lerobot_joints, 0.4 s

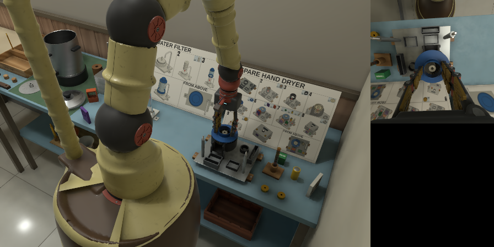R joints -5 20 45 94 0 20 -7, 519 42 125, 0 0 -100, -20 98 0, 53. Torso joints 426. Base. Camera -252 -451 969, 55 50 -67, 66 -75 -2
{"j1.pos": -4.7, "j2.pos": 19.9, "j3.pos": 44.7, "j4.pos": 94.3, "j5.pos": 0.2, "j6.pos": 20.5, "j7.pos": -7.0, "grip.pos": 40, "t1.pos": 425.9, "forward.pos": 0.0, "left.pos": 0.0, "turn_left.pos": 0.0}

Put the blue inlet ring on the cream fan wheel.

{"j1.pos": -4.7, "j2.pos": 21.0, "j3.pos": 45.1, "j4.pos": 93.6, "j5.pos": 0.3, "j6.pos": 19.6, "j7.pos": -7.0, "grip.pos": 33, "t1.pos": 425.9, "forward.pos": 0.0, "left.pos": 0.0, "turn_left.pos": 0.0}
